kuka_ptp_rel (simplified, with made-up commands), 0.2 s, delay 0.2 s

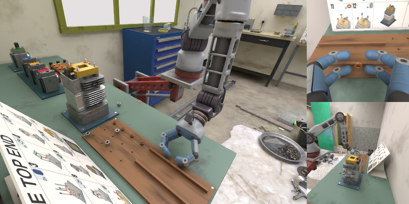R joints 50 51 124 -139 56 -94, 567 -543 36, 2 -87 -50, -100 -2 0, 28, tips 19 -22 131, 18 22 131, -18 22 131, -18 -22 131. Torso joints 395. Camera 717 -840 445, -53 66 -53, 75 66 7

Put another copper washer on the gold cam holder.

PTP_REL {A1 -0.37, A2 0.82, A3 0.11, A4 -0.05, A5 2.40, A6 0.75}
GRIP(16.5)
SET_thumb({thumb_x 0.0, thumb_y 1.5, thumb_z 0.0})
SET_index({index_x 0.0, index_y -2.0, index_z 0.0})
SET_middle({middle_x 0.0, middle_y -2.0, middle_z 0.0})
SET_ring({ring_x 0.0, ring_y 2.0, ring_z 0.0})
